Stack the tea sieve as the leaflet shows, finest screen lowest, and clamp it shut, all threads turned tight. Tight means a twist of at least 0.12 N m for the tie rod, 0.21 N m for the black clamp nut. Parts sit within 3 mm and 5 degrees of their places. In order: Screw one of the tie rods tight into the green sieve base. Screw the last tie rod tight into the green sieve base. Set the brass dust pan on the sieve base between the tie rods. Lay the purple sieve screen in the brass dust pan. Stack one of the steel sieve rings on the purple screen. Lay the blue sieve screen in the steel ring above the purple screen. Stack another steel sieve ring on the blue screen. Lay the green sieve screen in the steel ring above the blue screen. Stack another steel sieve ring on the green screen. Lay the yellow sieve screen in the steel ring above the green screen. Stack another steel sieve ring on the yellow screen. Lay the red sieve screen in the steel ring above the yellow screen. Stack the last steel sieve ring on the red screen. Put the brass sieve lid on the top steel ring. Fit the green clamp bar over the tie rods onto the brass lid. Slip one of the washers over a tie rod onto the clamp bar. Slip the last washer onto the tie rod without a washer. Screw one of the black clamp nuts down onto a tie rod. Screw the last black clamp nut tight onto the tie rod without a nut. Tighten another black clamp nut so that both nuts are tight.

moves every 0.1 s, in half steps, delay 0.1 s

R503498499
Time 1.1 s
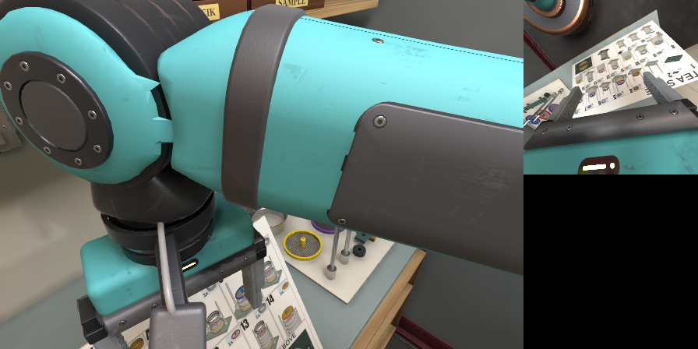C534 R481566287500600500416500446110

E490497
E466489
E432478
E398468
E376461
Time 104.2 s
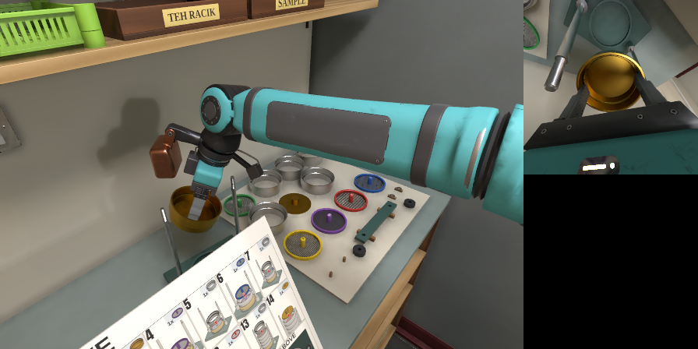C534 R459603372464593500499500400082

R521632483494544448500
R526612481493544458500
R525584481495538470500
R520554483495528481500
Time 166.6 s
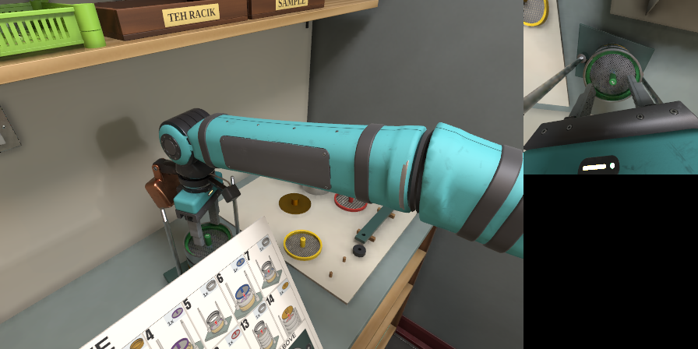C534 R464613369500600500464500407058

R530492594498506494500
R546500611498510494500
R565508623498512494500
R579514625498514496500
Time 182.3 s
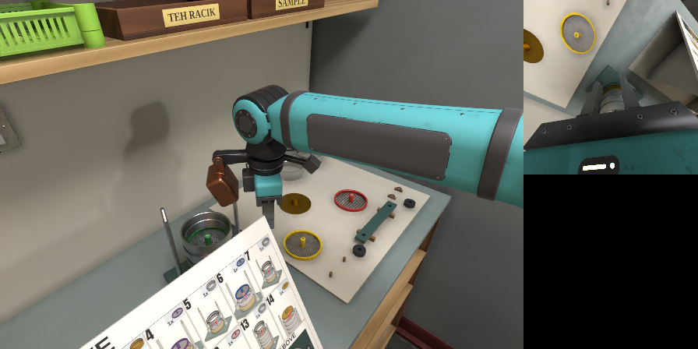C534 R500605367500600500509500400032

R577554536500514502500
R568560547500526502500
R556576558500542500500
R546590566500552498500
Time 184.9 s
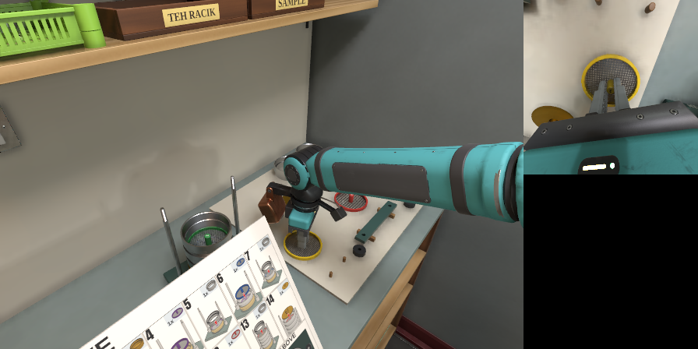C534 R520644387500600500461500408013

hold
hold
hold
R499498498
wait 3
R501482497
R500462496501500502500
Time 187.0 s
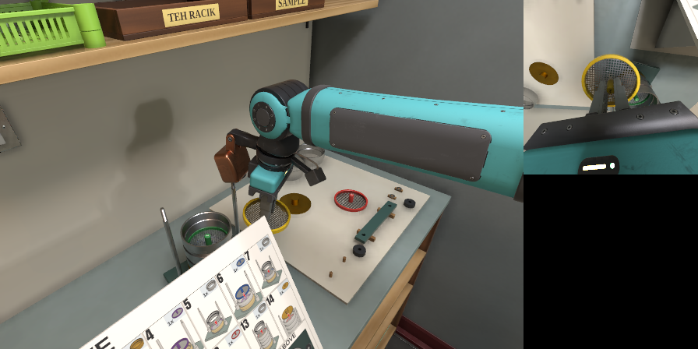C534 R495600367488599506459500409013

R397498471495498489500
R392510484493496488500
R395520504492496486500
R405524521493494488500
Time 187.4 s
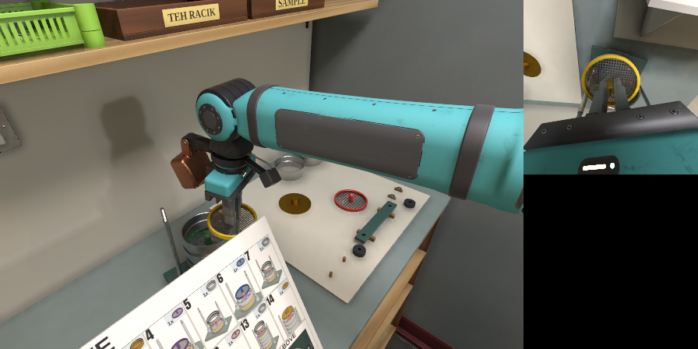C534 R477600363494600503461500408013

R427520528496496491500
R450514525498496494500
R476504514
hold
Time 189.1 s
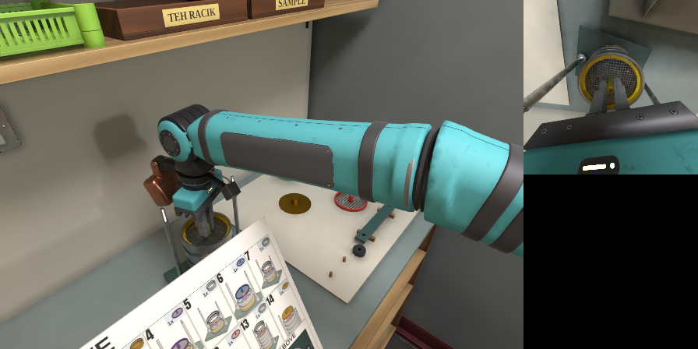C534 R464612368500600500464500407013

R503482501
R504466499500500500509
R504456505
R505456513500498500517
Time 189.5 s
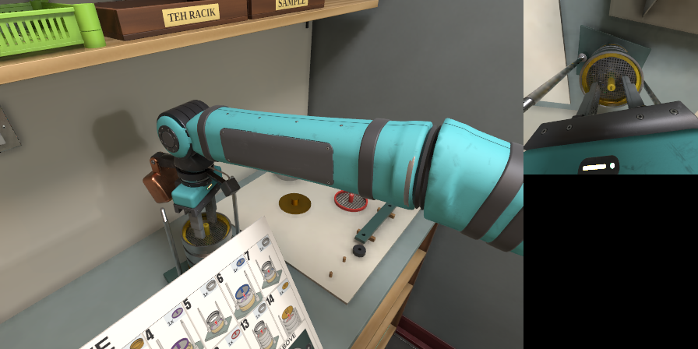C534 R464609368500600500464500407041

R512468536500496500500
R520480557499494498500
R526496580499492498500
R531506595499492498500
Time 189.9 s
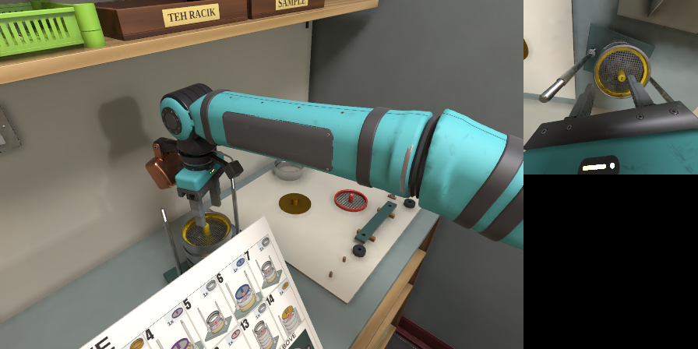C534 R466604374500600500466500406058

R533516605499492498500
R538524612499492496500
R547532617501486497500
R561538626501480497500
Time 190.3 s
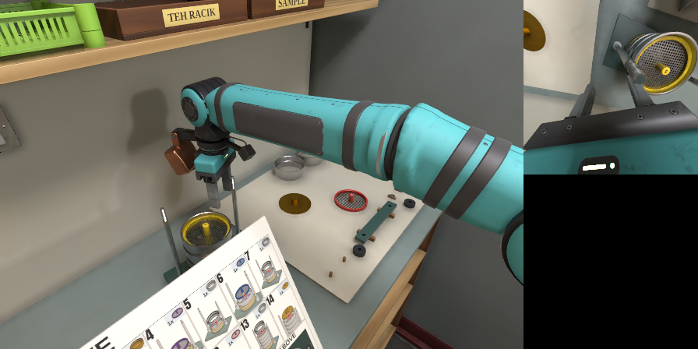C534 R472609395502600499472499404058

R575540628502474501500
R585542629500470502500
R589544628501468504500
R591542629502466502500
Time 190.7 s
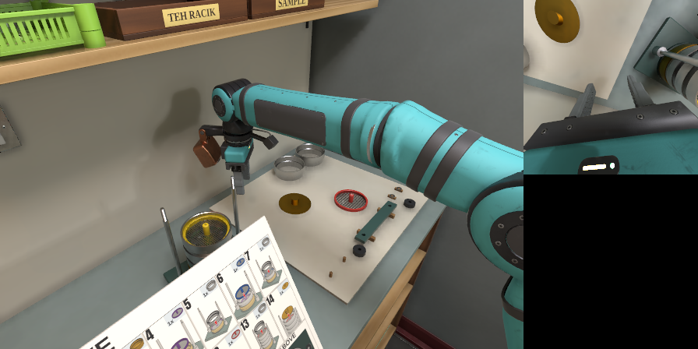C534 R484615415501600499486500401058

R588542631502468502500
R583538633502470502500
R580538635500472502500
R576536636502472500500
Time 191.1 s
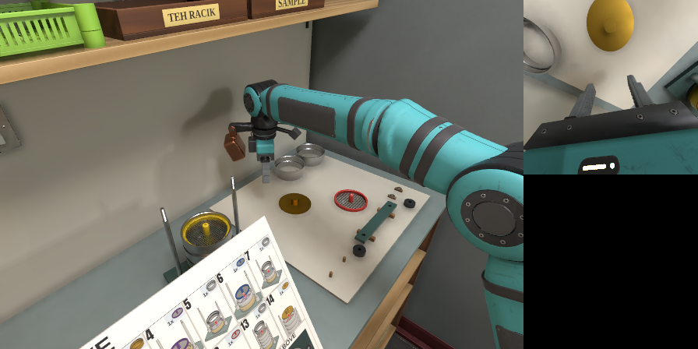C534 R498622437500600500505500400058

R575534635502474500500
R570532631502476498500
R563528617500478500500
R551524597500482500500
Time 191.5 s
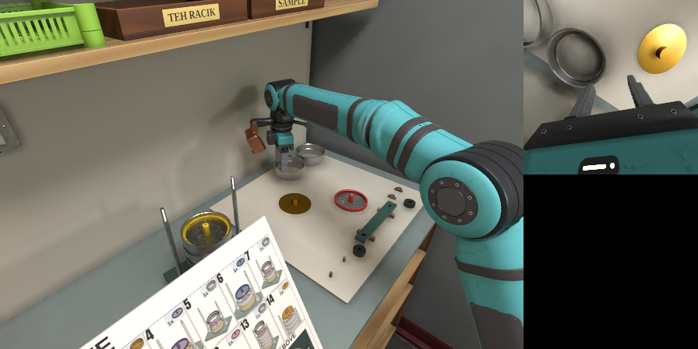C534 R511629460500600500520500402058

R537518572502486500500
R527510550502490499500
R514504526
hold
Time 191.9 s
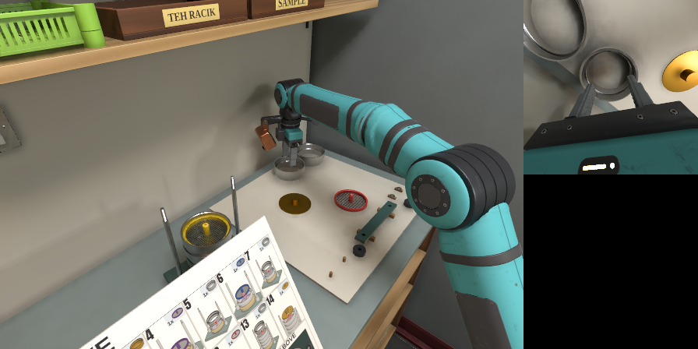C534 R517632473500600500528500404058

R502498501
hold
hold
R499508496
R497522495
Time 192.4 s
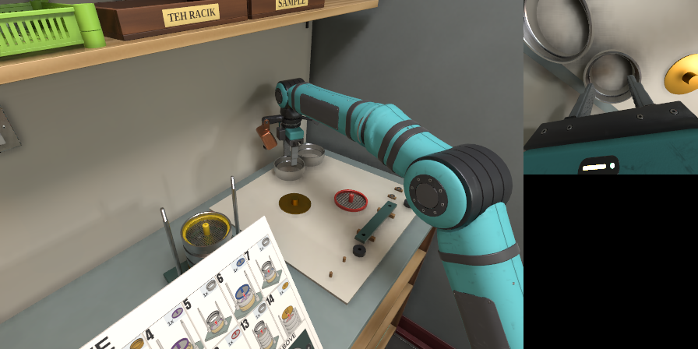C534 R518632474500600500529500404058

R498536493
R497544495
R499542496
R499534496
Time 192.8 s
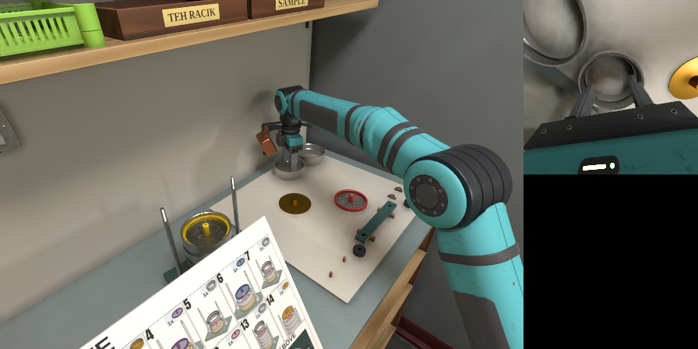C534 R517639473500600500529500404058

R499520496
R499506498500500500526
R501502498
hold
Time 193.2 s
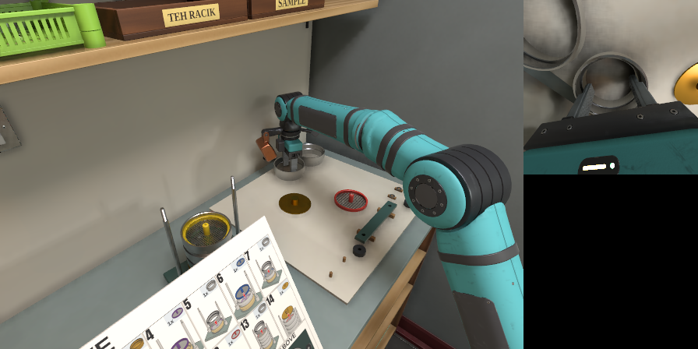C534 R517643473500600500529500404071

R501502498
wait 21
R501486498
R501472498
R500456492
R501448482
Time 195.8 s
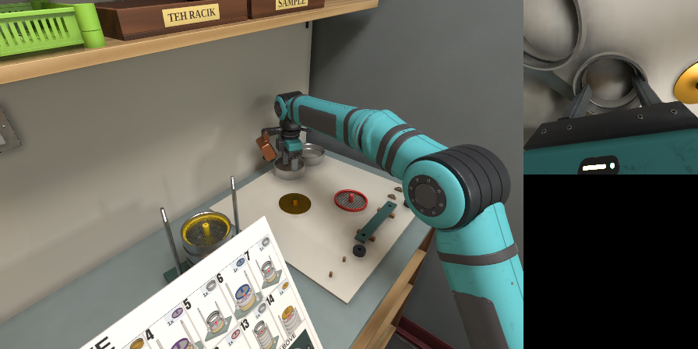C534 R517641473500600500529500404073

R501452461502502501500
R500458437502504501500
R500458408500506500500
R498454383500508500500
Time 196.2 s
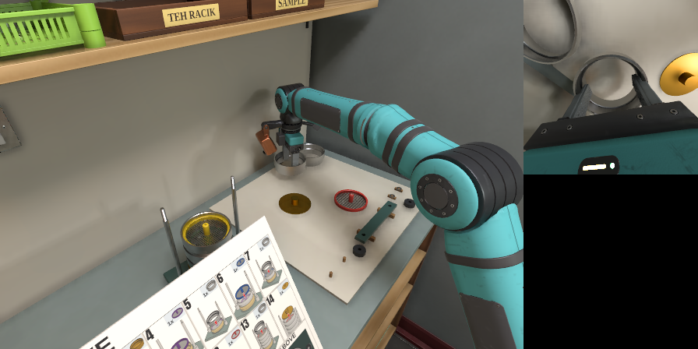C534 R517634468500600500528500404073

R498446365500508500500
R498442352500510500500
R497440349500510502500
R495442349498510501500
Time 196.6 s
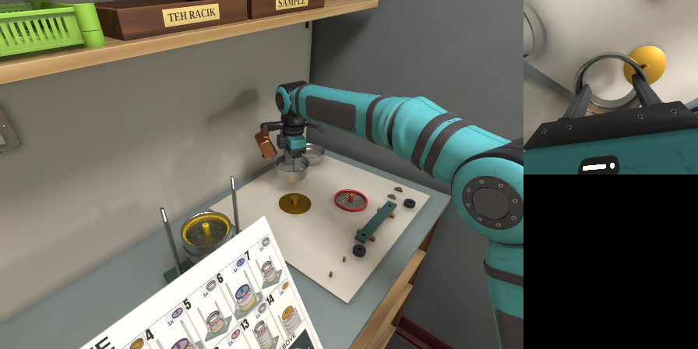C534 R517626447500600501523501403073

R492440349498512502500
R488440349498512502500
R484440348500512502500
R479442348500512502500
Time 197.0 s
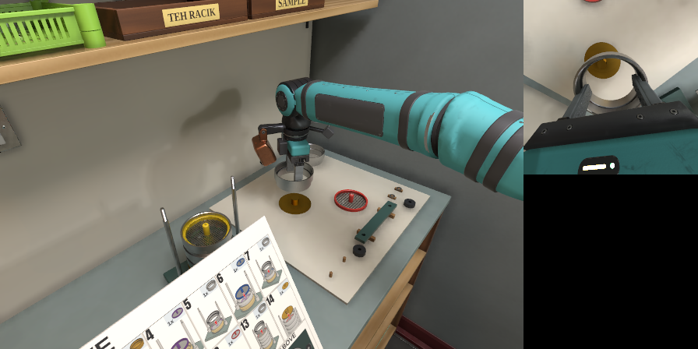C534 R516616421499600500516500401073

R472442350500514502500
R467442352498514502500
R458442356498516504500
R450442363498516504500
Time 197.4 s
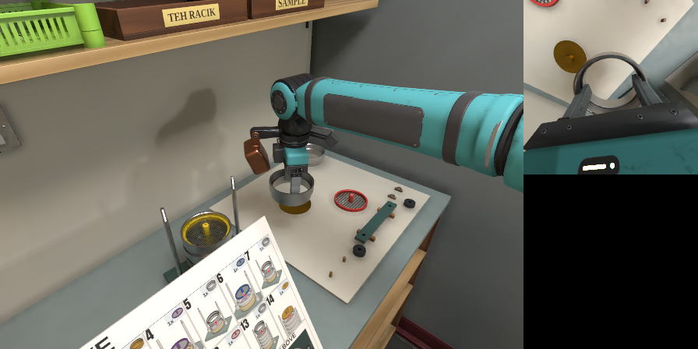C534 R512607396498600501509501400073

R436448376500520504500
R426452389500522504500
R411460409498524502500
R402466426498524500500
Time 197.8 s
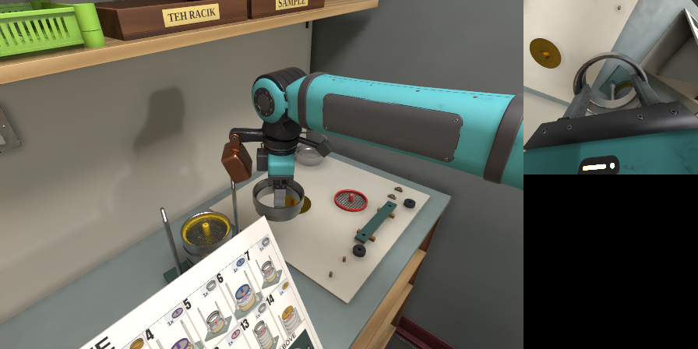C534 R502598374497600501498501400073

R399482444498524500500
R401496455498522500500
R406510472498524498500
R407518489500526498500
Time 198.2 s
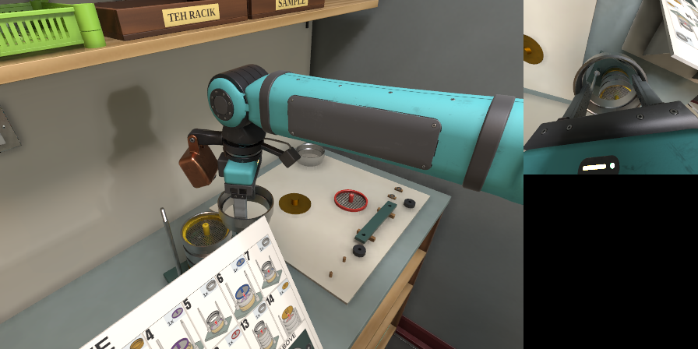C534 R485595363497600501484501401073

R413522513499526496500
R421520532500524498500
R440516538498518499500
R460510532497512499500
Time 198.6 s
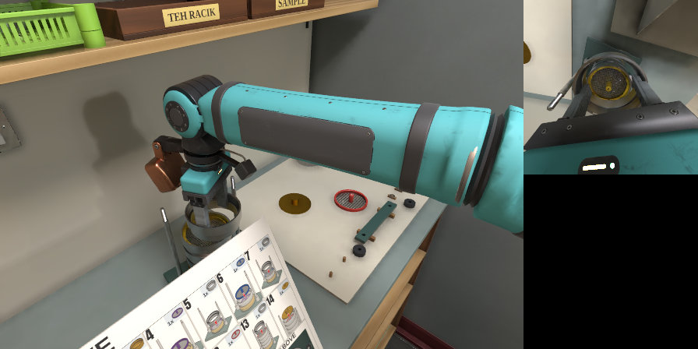C534 R469598363499600501469501405073

R481504518500506500500
hold
R501498502
hold
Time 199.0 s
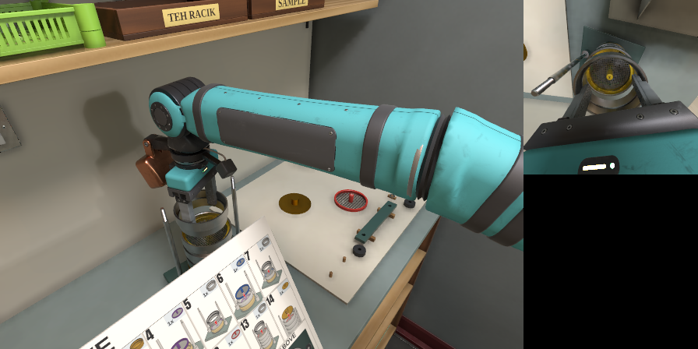C534 R464600367500600500464500407073

hold
hold
hold
R504496500
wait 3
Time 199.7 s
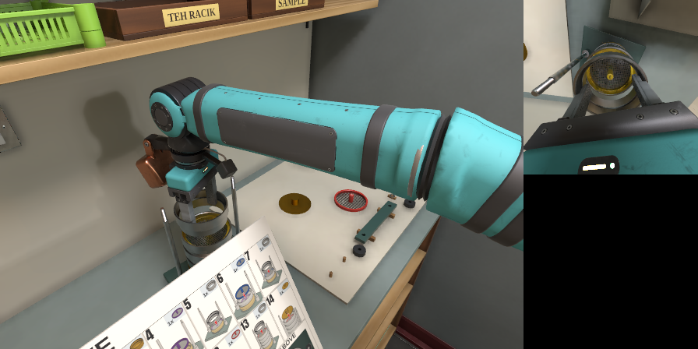C534 R464600368500600501464500407073

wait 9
R504506499
R506516498
R506526500
R504530500
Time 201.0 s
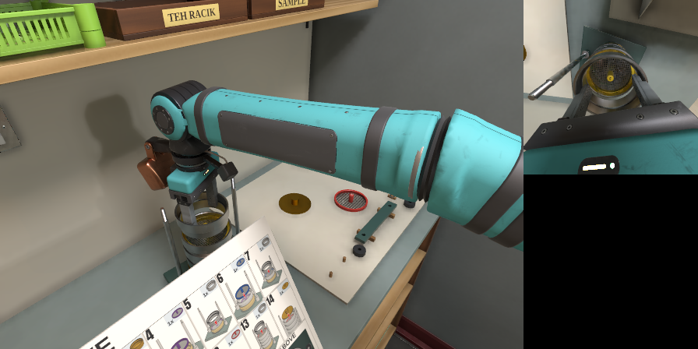C534 R464602368500600500464500407073

R503530501
R502528499
R504516499
hold
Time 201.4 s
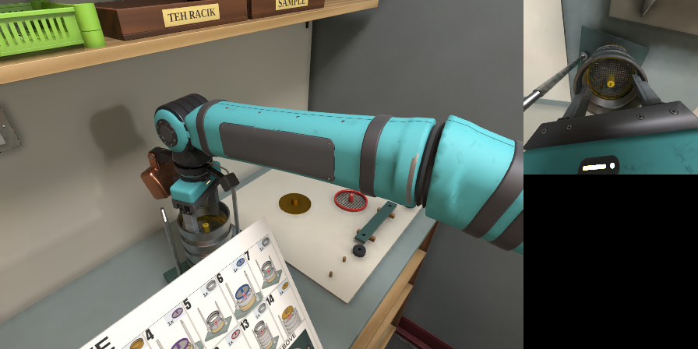C534 R464608368500600500464500407073

hold
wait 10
R502498499500500500460
R502494499
R502480499
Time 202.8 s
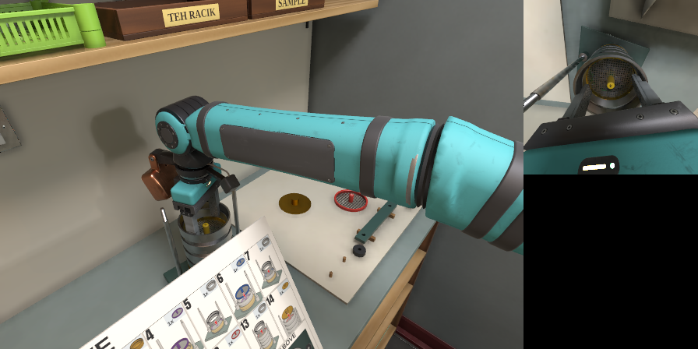C534 R464608368500600500464500407073

R502464499
R504450499
R510446498
R525456492500494500500
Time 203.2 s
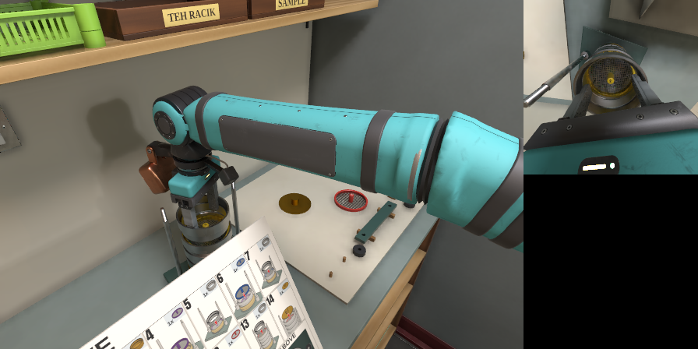C534 R464603368500600500464500407061

R544470487500486500500
R571482479501476502500
R595488475501470502500
R619492480499466504500
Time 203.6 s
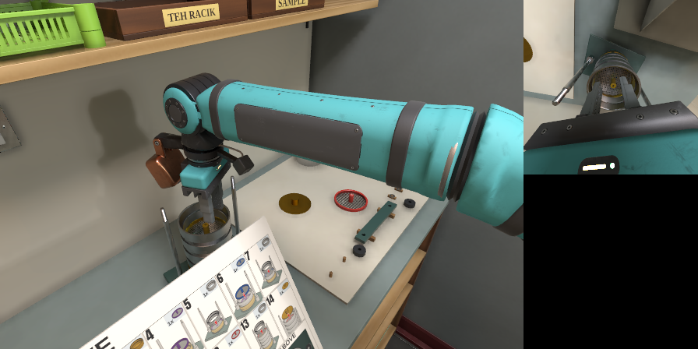C534 R472598365499600500472500404033

R636496491499464502500
R644500515500468502500
R643506537500474500500
R635518561500484498500
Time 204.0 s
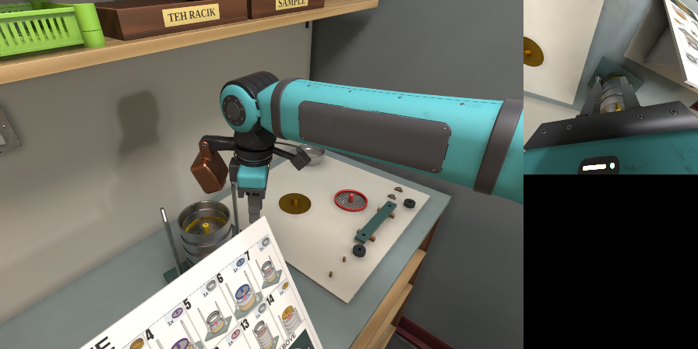C534 R495598365497600500492500400033

R629528580500492496500
R622538596500500496500
R617544603502506496500
R611552607502512496500
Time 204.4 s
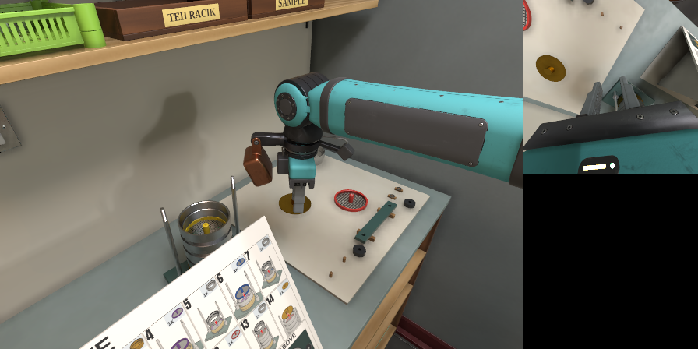C534 R516603378498600499497499400033

R608558608502516496500
R604562611502520498500
R599564613502524498500
R596566613502526498500
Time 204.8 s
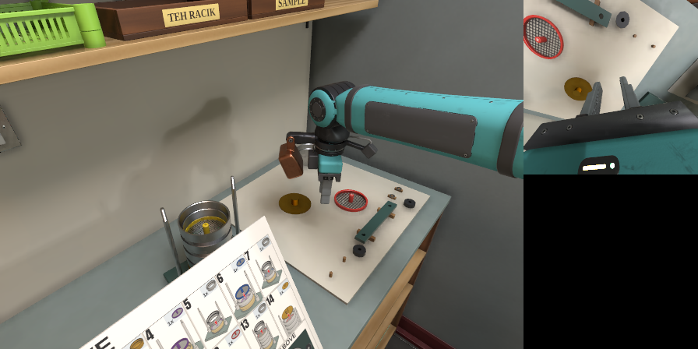C534 R534613397499600500488499401033

R593568612500526498500
R591570612500526500500
R585568608502526500500
R576562596502524499500
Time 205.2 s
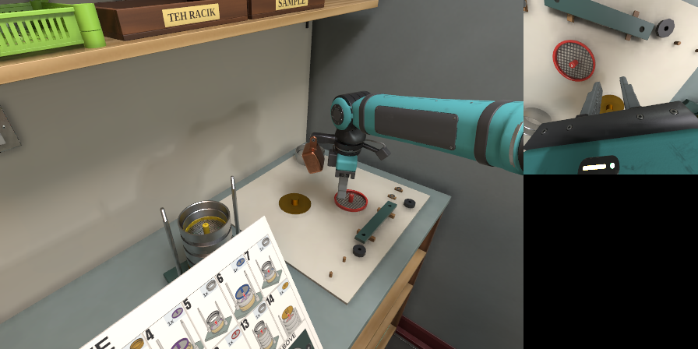C534 R550625416499600499473499404033

R563552579501522498500
R548538560501516497500
R533526541502512499500
R518512523
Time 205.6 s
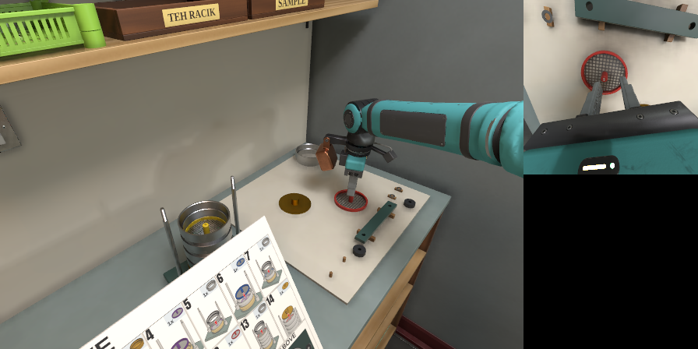C534 R561634429500600499462499408033

hold
hold
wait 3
R497498497
R496498495
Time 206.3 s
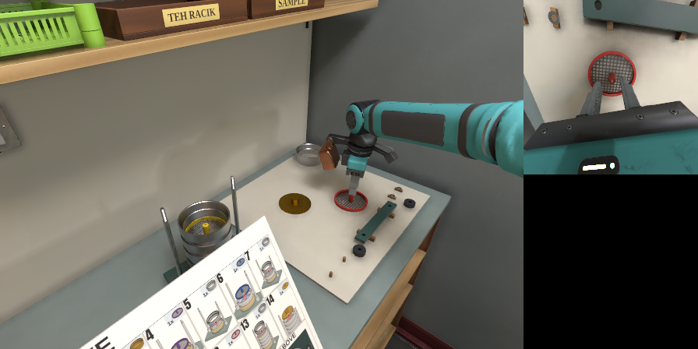C534 R562635432500600500460500408033

R496498495
hold
hold
hold
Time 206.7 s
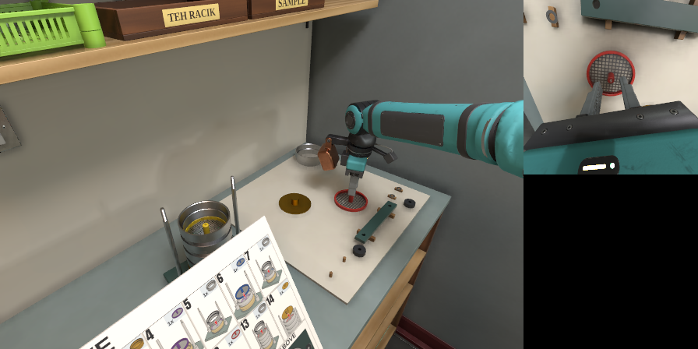C534 R562635431500600500460500408033

R499516498
R499532498
R499546498
R499544498
R499530498
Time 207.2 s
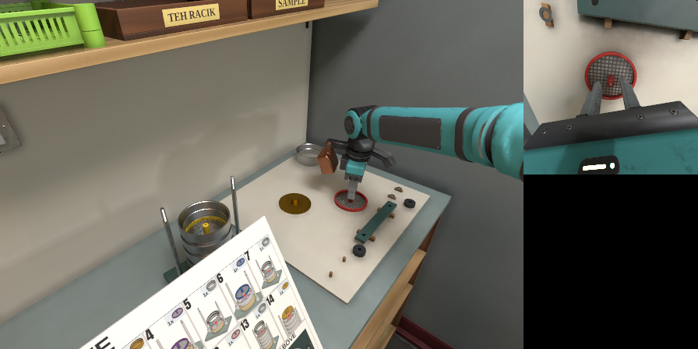C534 R562640431500600500460500408033

hold
hold
R498498496500500500467
hold
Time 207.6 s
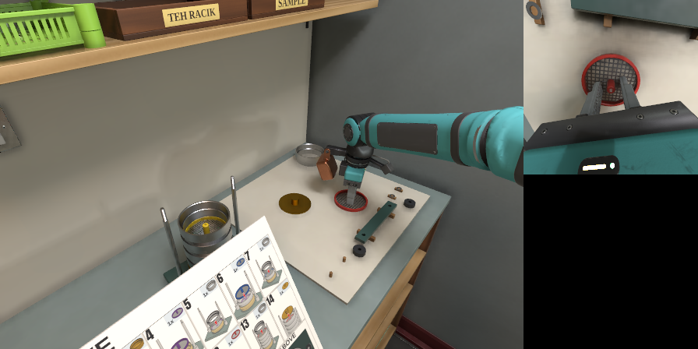C534 R562644431500600500460500408033

hold
hold
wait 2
R501482497
R499466498
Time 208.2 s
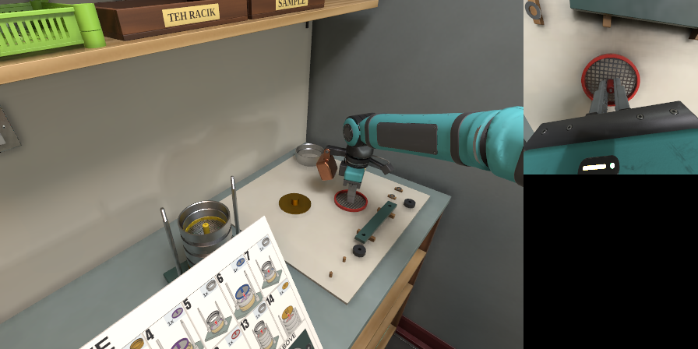C534 R561644431500600500460500408013

R495452493
R487448486502500499500
R474450470
R457450451503500501500
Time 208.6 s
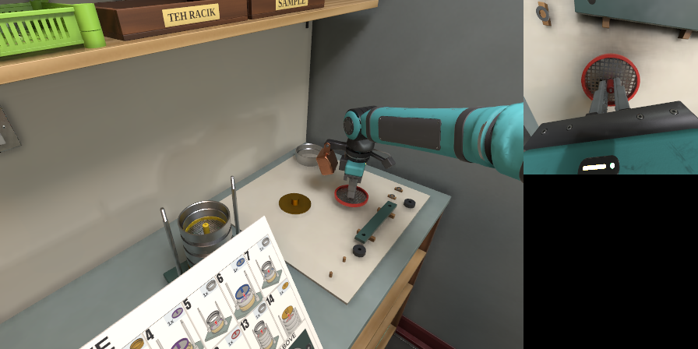C534 R561638430500600500460500408013

R437446429
R421440414502500504500
R410432404
R405430397501500506500
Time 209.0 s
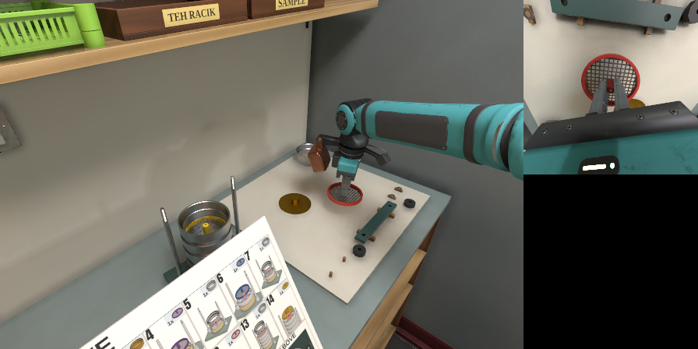C534 R551629420499600501460501408013

R401430393
R401430393501500506500
R399430393
R397430394
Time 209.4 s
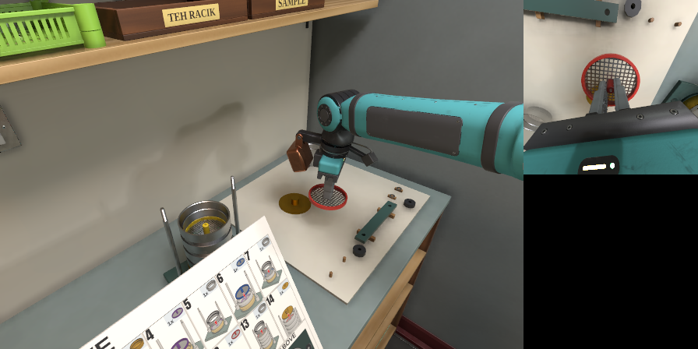C534 R535618403497600502460501408013

R395434395499498503500
R392436398
R392440403
R391446407501498502500
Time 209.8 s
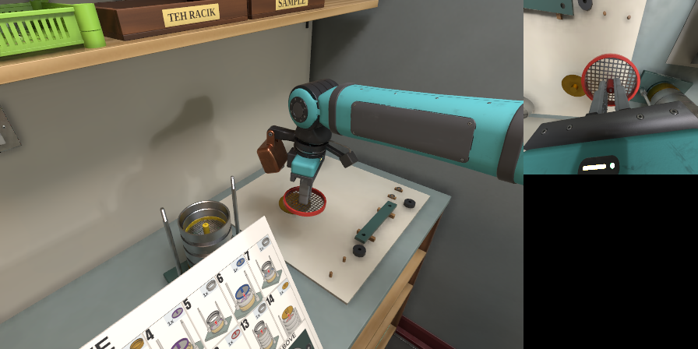C534 R517606385496600502461501408013

R392456415500498500500
R393466421497496499500
R392474433497498497500
R391480441497498497500
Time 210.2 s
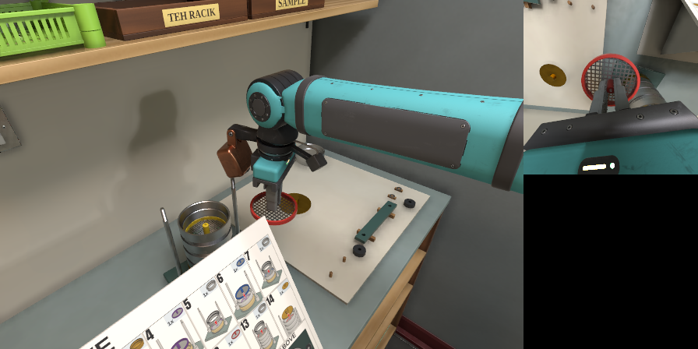C534 R498598370496600503462501408013

R387486462497498497500
R386492479497496497500
R393498506497498497500
R406500522499500496500
